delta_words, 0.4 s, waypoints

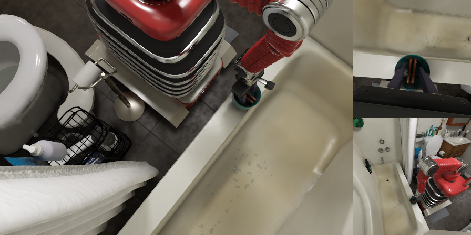R 288 1287 270, 19 97 -17, -67 0 -74, 47. Camera 1749, 0 99 14, 100 0 0

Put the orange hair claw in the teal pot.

R left 6 up 75 away 6 cw 1 open 28
